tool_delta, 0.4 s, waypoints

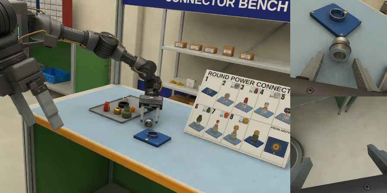R -183 246 539, 42 91 1, 66 -30 -69, 110. L 61 527 1253, -5 58 -81, -100 0 6, 57. Base. Camera 551, 3 32 95, 100 -8 0

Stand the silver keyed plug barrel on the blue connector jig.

R500500500 L511500507500453500500 B500500500
